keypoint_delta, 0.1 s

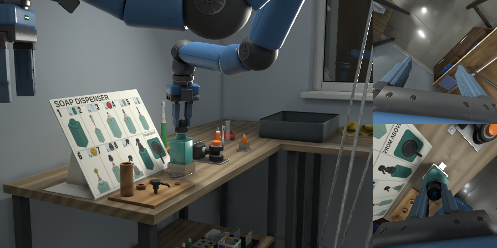R -16 214 1413, -4 99 10, 93 0 36, 29. L -259 53 668, 0 100 0, 2 0 -100, 94. Base. Camera 386, 0 15 99, 100 0 0

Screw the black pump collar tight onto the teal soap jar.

R499497504506501495496501491 L499500502500500499500500499 B500500500
